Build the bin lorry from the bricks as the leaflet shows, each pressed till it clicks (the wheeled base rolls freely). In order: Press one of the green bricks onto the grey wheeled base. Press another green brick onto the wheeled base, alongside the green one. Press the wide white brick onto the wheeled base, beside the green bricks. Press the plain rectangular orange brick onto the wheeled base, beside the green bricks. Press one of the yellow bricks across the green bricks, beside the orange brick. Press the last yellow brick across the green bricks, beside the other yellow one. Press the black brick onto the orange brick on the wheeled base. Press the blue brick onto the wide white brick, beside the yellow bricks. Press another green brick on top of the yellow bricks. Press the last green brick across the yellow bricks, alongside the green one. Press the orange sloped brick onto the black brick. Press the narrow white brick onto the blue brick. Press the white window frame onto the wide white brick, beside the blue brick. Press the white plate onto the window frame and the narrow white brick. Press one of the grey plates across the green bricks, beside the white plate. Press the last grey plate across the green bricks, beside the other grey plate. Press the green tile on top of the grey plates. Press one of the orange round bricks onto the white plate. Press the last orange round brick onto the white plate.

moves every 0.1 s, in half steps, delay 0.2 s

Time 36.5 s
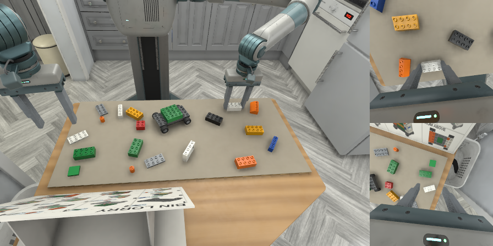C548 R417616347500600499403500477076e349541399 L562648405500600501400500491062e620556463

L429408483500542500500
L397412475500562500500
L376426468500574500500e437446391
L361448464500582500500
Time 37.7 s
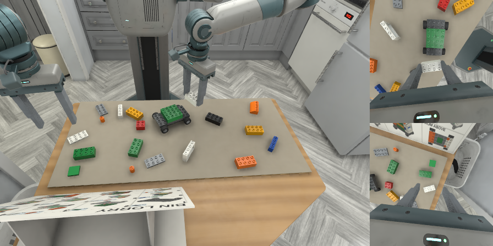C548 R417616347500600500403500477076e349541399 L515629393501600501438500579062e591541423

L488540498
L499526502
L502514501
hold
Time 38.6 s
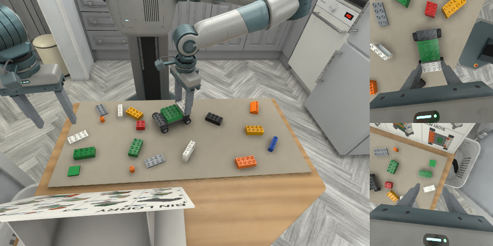C548 R417616347500600500403500477076e349541399 L508638391500600500451500587062e585546417

hold
hold
hold
L500498503
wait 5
L497502500
L494504498
hold
hold
L499502502
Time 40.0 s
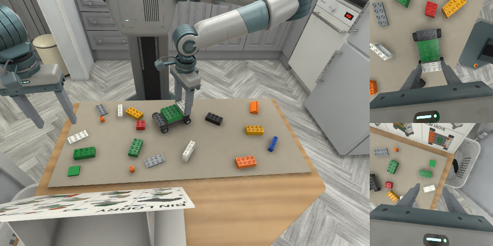C548 R417616347500600499403500477076e349541399 L508638391500600500451500587062e585547417

L500508503
L500524503
L500538503
L500540503
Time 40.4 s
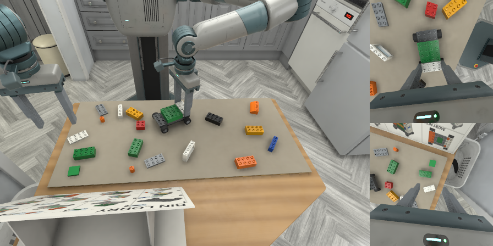C548 R417616347500600499403500477076e349541399 L507639390500600500451500587062e584547416

hold
L503518503
L505504504
L505502504
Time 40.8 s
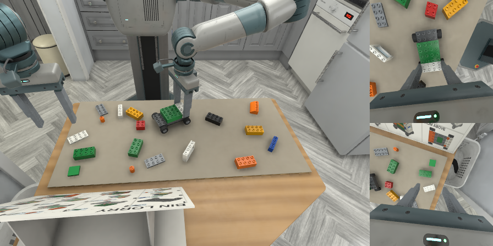C548 R417615347501600499403500477076e349541399 L507640390500600500451500587062e584548416

hold
L502500504
hold
hold
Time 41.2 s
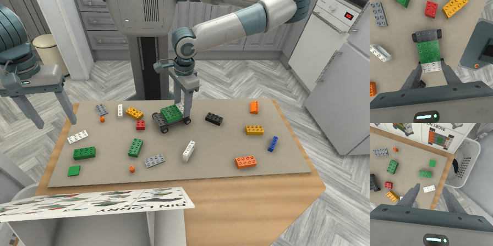C548 R417616347500600500403500477076e349541399 L507640390500600500451500587062e584548416

hold
hold
hold
L500500503502500501511
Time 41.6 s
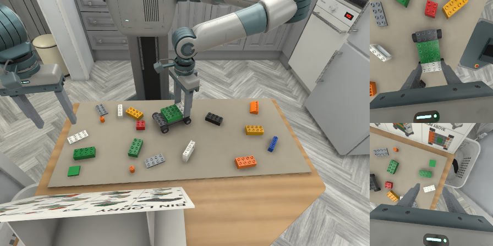C548 R417616347500600499403500477076e349541399 L507640390500600500451500587062e584548416

hold
hold
hold
L500490500
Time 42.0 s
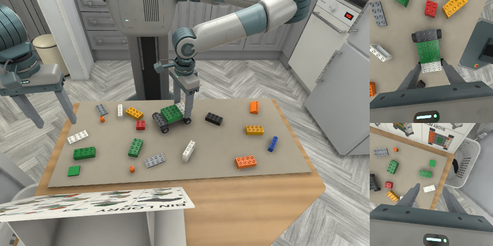C548 R417616347500600499403500477076e349541399 L507640391500600500451500587073e584548416

L500470500
L507454495500496500500e504470508
L520444482500486500500
L543448460500470500503
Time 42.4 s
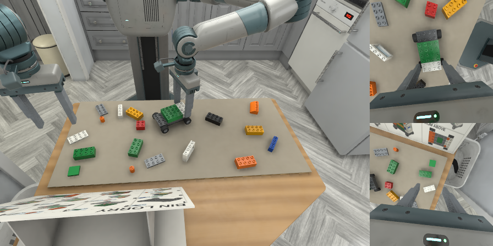C548 R417616347500600500403500477076e349541399 L507638390500600501451499587073e585548416

L571456432498452499500
L595466413500438500500
L609476398498428499500
L614486392500424500500e523506519
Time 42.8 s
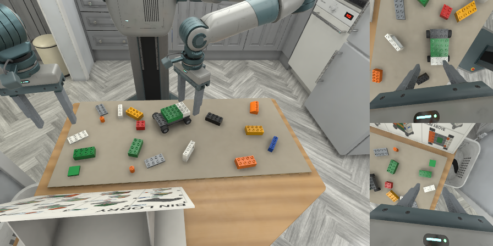C548 R417616347501600499403500477076e349541399 L515630383500600500436500577076e588543420

L619496390498422499500e512504510
L617504389498422499500
L617512389497424497500
L614522392498426499500
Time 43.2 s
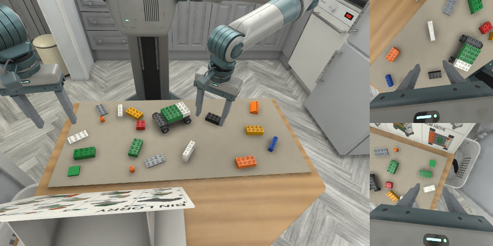C548 R417616347500600499403500477076e349541399 L533628365499600501410499544076e592543424

L609530398497428497500
L596540411498436499500
L578548427497448497500
L557550446497462497500
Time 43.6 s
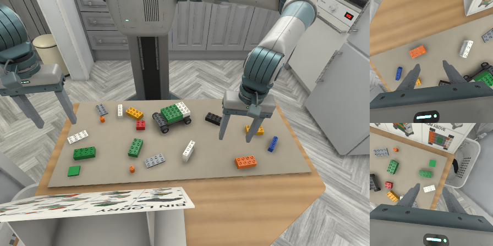C548 R417616347500600499403500477076e349541399 L552631348499600501400499503076e591547422

L535546467497476497500
L517536483
hold
L501510498
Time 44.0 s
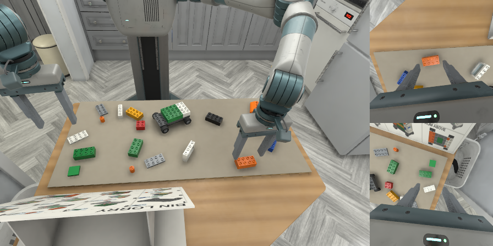C548 R417616347500600499403500477076e349541399 L561639339499600501402499482076e588552418

hold
hold
hold
hold
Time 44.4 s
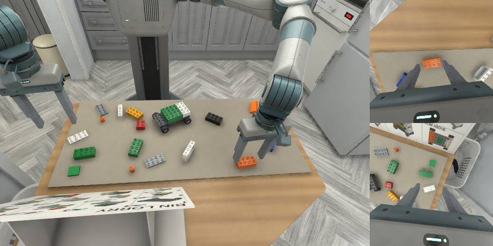C548 R417616347500600499403500477076e349541399 L561641338500600500402500481076e587554418

hold
L499506502
L499516502
L499530502
L499536502
L499530502
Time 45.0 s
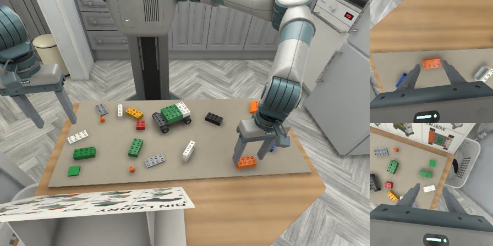C548 R417616347500600499403500477076e349541399 L561643338500600500402500481076e587555418

L499516502500500500460
L500504503500500500460
L499498504500500500460
L499498504500500500490
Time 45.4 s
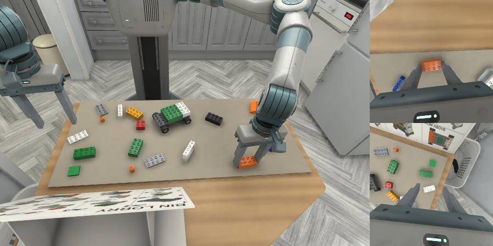C548 R417616347500600500403500477076e349541399 L561648338500600500402500481062e587558417

L497494503500500500490
L495476503500502500490
L485452509500508500500
L461424522498520499500
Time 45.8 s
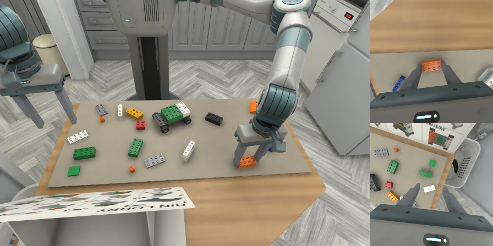C548 R417616347500600500403500477076e349541399 L561648338500600500402500481062e587558417

L430408538500532500500e501446506
L400410555500546500500e498440506
L379422566503556500500
L364442574503564500500
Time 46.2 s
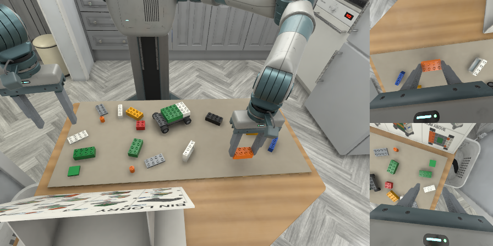C548 R417616347500600500403500477076e349541399 L554636342500600499400500492062e588552419

L358456578503568500500
L354468580502570501500
L353476581502570501500
L353486581502570501500e448486465
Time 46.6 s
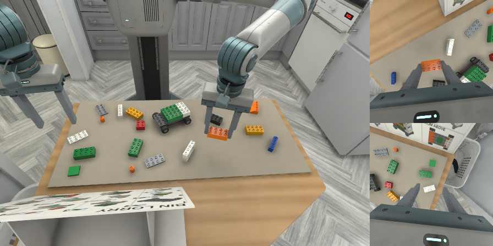C548 R417616347500600500403500477076e349541399 L533627353501600500404501527062e586544419

L352494580502570501500e438488459
L356504578502568501500e429494454
L361512575502566501500e429502454
L379522569502558501500
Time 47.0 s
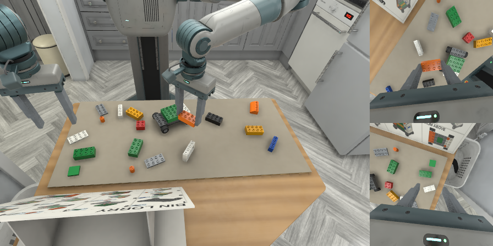C548 R417616347500600500403500477076e349541399 L509625366501600499422501562062e579540414

L399530557502548501500
L431542539502532501500
L460550524502518501500
L481552513
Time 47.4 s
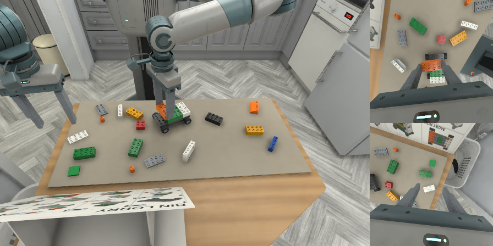C548 R417616347500600500403500477076e349541399 L490628376501600500446501584062e568541407

L495542506499504502500
L499528504
hold
hold
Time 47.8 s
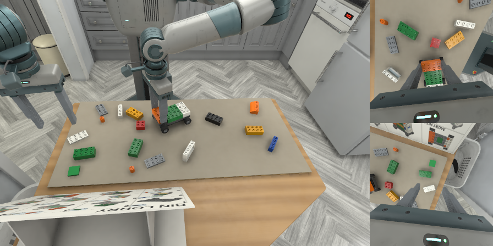C548 R417616347500600500403500477076e349541399 L486636378500600500451500587062e564546404

L502500501
L502500501
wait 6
L503500503
L506502505
hold
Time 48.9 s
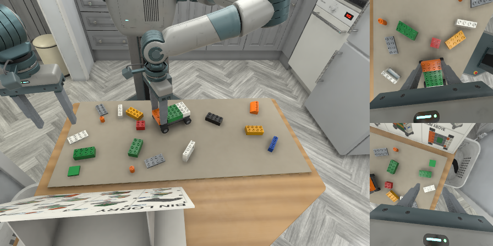C548 R417616347500600500403500477076e349541399 L486638378500600500451500587062e564547404

L503502505
L502502504
L500508503
L502524501
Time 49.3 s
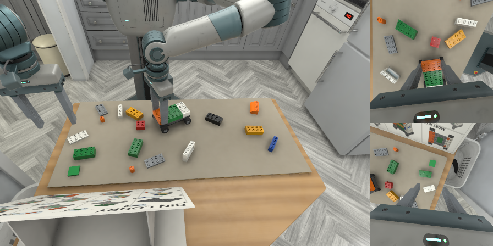C548 R417616347500600500403500477076e349541399 L487638379500600500451500587062e565548404

L502538501
L503540503
L503534503
L505518504e498506499
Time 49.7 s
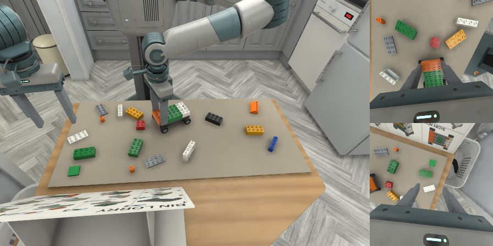C548 R417615347501600499403500477076e349541399 L486640379500600499451500587062e565549404

L505504504e496496499
L505500504
hold
hold
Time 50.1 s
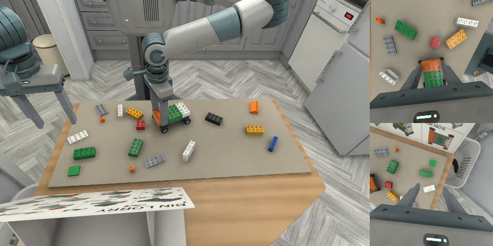C548 R417616347500600500403500477076e349542398 L487640379500600500451500587062e564548404

hold
hold
hold
hold
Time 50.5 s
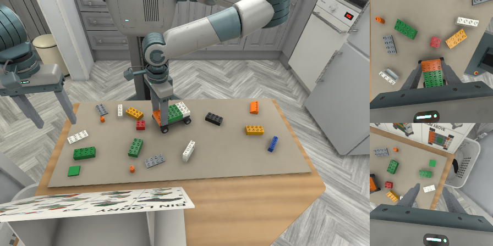C548 R417616347500600499403500477076e349541399 L487640379500600500451500587062e564548404

L502500501500500500511
hold
hold
hold
L500488503
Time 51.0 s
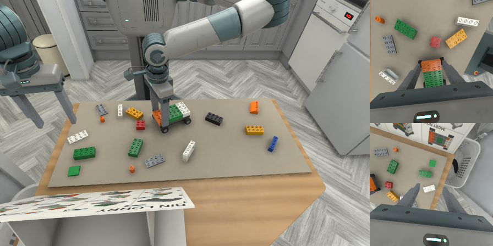C548 R417616347500600499403500477076e349541399 L487640379500600500451500587073e564548404

L500468503
L492448506500494500500
L477438512500486500500
L450442523500472500503
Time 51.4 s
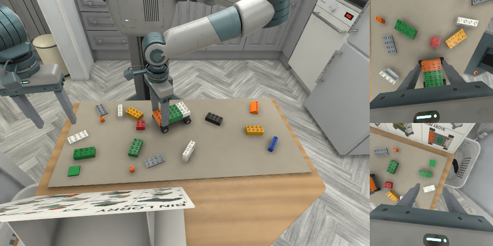C548 R417616347500600500403500477076e349541399 L487639379500600500451500587073e565547404

L416458537500456500500
L394486547500444500500
L388514548500440500500e394496465
L402540544500448500500
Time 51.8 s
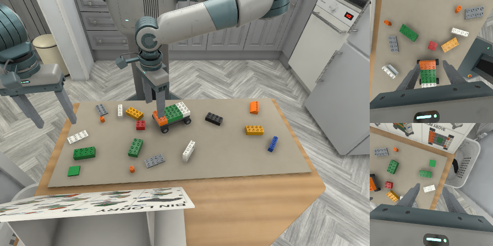C548 R417616347500600499403500477076e349541399 L480630382500600500440500580076e560541403

L426556533500460500500
L455558523500474500500
L477550512
L491534508500494503500
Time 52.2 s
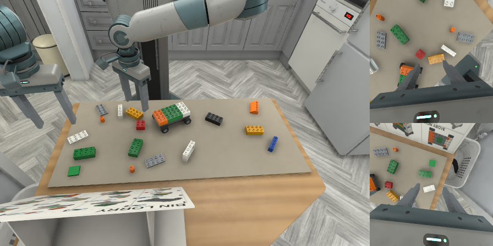C548 R417616347501600500403500477076e349541399 L464634389501600500419501558076e544542398

L497520503
hold
hold
hold
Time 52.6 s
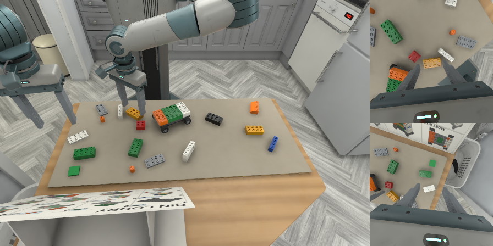C548 R417616347501600500403500477076e349541399 L461641390500600500415500553076e541546397

hold
L500506503
L500516503500498500500
L502530504
L502538501
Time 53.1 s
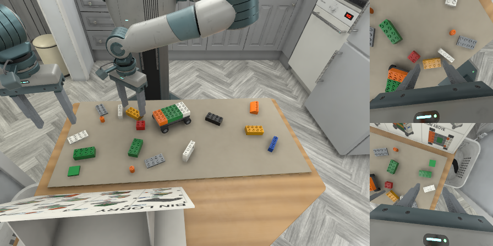C548 R417616347501600499403500477076e349541399 L460642390500600500415500553076e541547397

L502530501
L502516501500500500460
L503504503498500499460
L503500503498500499460
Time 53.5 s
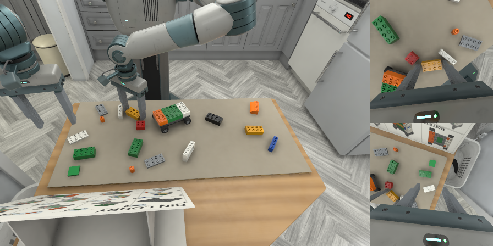C548 R417616347501600500403500477076e349541399 L460648390500600501415500552075e540551396

L503498503500500500490
L502494501500500500490
L502476501499500502490
L504450501499502502500
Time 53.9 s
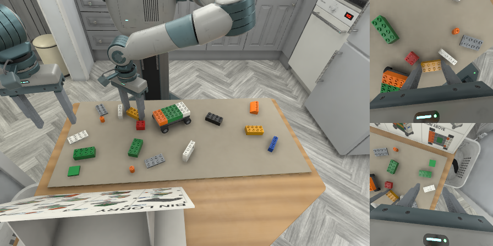C548 R417616347501600499403500477076e349541399 L461648390500600500415500552062e540551396

L517416498500508500500
L538394495500516500500e545434521
L574392486500532500500e577434532
L607408480500546500500
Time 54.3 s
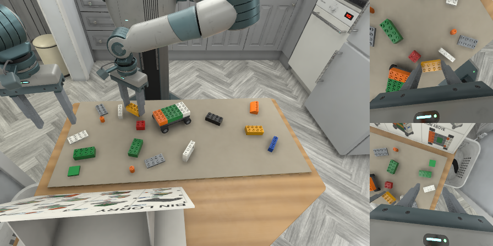C548 R417616347501600500403500477076e349541399 L462639390500600500416500554062e542547397

L630442474501554498500
L634476475501556498500
L617510477501550498500
L592532482501540498500
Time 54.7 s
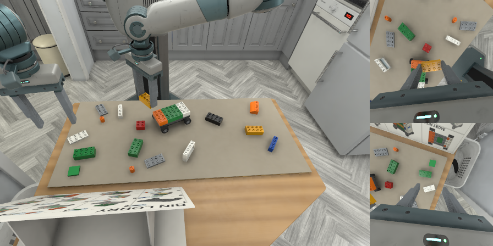C548 R417616347501600499403500477076e349541399 L478626386500600500432500573062e557538403

L559540489500526500500
L532536495500514500500
L514524499
L506512499
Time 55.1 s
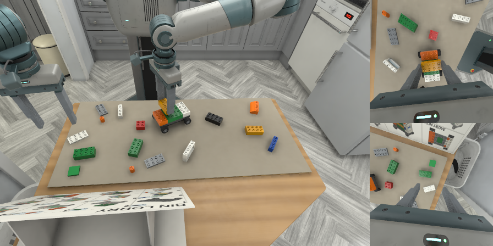C548 R417616347500600500403500477076e349541399 L493630383500600500449500586062e571542408

L502504501
hold
hold
hold
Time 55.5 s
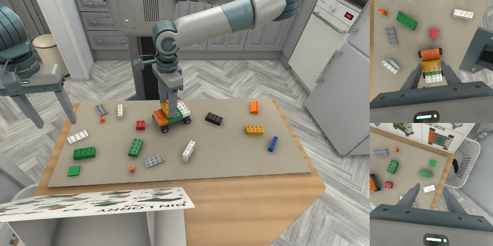C548 R417616347500600500403500477076e349541399 L494633383500600500451500587062e572544409

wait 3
L499502502
L499504502
hold
hold
L499502502
